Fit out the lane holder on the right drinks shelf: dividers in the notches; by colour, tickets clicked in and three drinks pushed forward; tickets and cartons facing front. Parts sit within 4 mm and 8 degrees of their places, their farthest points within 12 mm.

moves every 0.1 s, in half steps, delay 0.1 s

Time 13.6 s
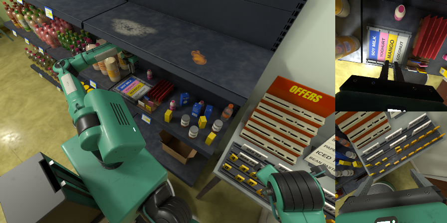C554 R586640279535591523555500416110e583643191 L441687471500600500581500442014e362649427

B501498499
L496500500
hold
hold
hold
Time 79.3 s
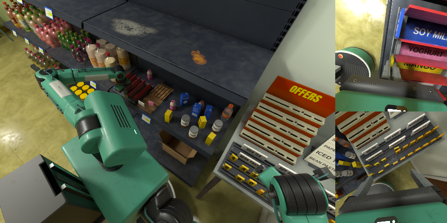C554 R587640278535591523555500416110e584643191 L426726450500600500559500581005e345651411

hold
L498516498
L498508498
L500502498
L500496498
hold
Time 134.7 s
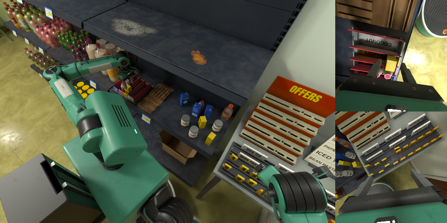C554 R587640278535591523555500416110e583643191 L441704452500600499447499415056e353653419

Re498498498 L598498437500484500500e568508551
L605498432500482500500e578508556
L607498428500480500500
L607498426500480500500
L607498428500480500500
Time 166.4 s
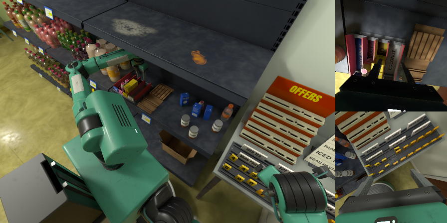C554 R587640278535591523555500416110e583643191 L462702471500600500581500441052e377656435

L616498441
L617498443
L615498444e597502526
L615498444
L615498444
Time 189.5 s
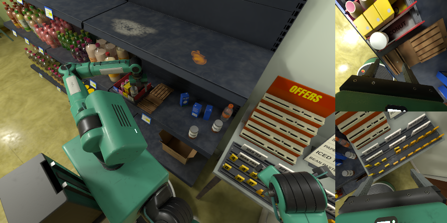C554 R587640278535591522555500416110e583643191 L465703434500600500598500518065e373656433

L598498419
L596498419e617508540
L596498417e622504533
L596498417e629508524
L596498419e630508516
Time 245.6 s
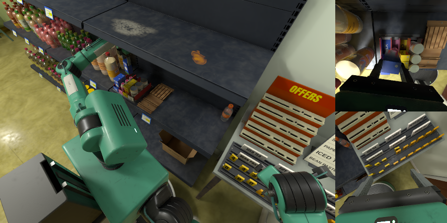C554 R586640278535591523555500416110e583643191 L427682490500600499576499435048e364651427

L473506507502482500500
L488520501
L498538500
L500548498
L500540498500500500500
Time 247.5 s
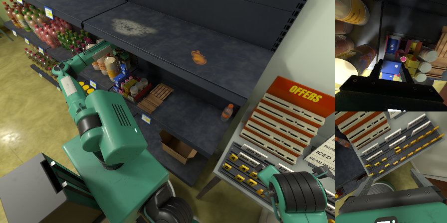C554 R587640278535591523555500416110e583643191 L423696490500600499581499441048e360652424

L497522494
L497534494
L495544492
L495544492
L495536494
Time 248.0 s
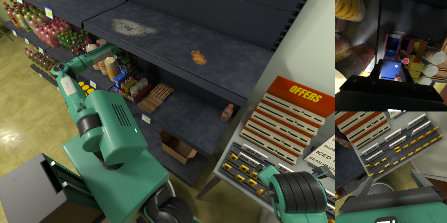C554 R587640278535591523555500416110e583643191 L422705489500600499581499441048e358653423

L498524496
L500512498
L500504498
hold
hold
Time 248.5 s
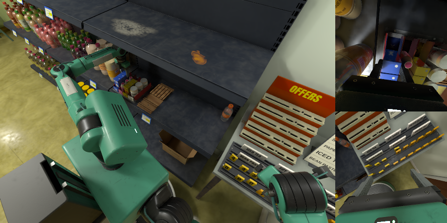C554 R587640278535591523555500416110e583643191 L422710488500600499581499441048e358654423

L498502500500500498510
L498502500500500498506
L500500498
hold
hold
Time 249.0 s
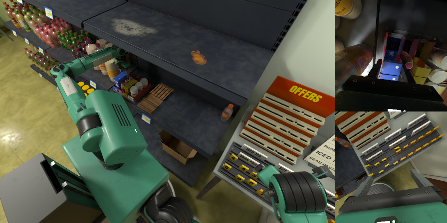C554 R587640278535591522555500416110e583643191 L422710489501600499581499441054e357654423

L498490498
L498478498
L500458498
L502438498
L507424493
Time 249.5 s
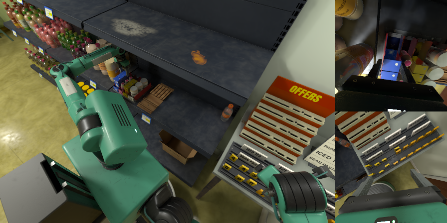C554 R587640278535591523555500416110e583643191 L422704489501600499581498441054e358653423

L516420482
L531432467500500502500
L544450455500500502540
L549470451500500500540
L545486451500500500540
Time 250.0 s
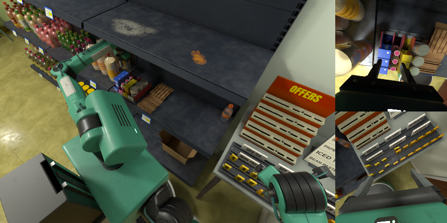C554 R587640278535591523555500416110e583643191 L430687481500600499581499441054e360652425

Re500502500 L530496465500500500540e507494505
L518498480500500500540
L507498491500500500540
L502500496500500500520
hold
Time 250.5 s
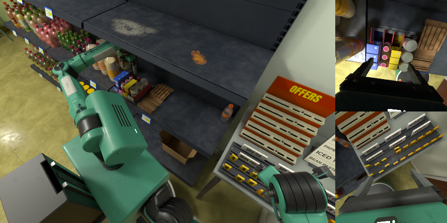C554 R587640278535591523555500416110e584643191 L436687475500600499581500441110e361651425

hold
hold
hold
hold
hold
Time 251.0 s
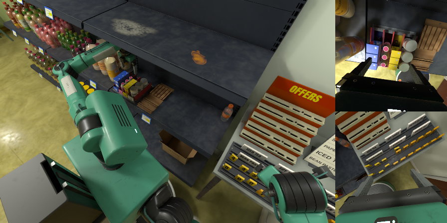C554 R587640278535591523555500416110e583643191 L436687475500600499581500441109e361651425

hold
hold
hold
hold
hold
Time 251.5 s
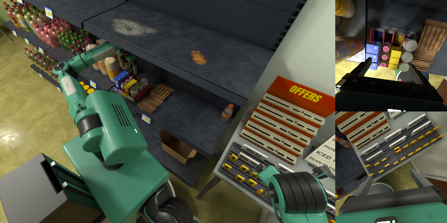C554 R587640278535591523555500416110e583643191 L436687475500600499581500441109e361651425

done
